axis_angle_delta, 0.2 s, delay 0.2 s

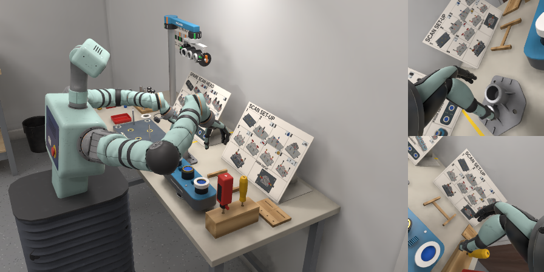R 464 -301 1077, 0 0 -100, 100 9 0, 62, tips 13 2 105, 17 76 105, 3 76 106. L 507 83 917, 1 3 -100, -88 47 0, 78, tips 13 6 104, 18 -85 105, 3 -85 105. Base. Camera -198 -1359 1746, 45 77 -46, 87 -50 1

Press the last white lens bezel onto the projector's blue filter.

right position: 0.0 0.1 0.0; rotation: -0.99 0.16 -0.06 0.1; gripper: 6.2; thumb: 0.0 0.0 0.0; index: 0.0 0.0 0.0; middle: 0.0 -0.1 0.0
left position: 2.8 9.4 -0.4; rotation: -0.20 0.00 0.98 2.8; gripper: 7.9; thumb: 0.0 0.1 0.0; index: 0.0 0.0 0.0; middle: 0.0 0.0 0.0
base: 0.0 0.0 0.0
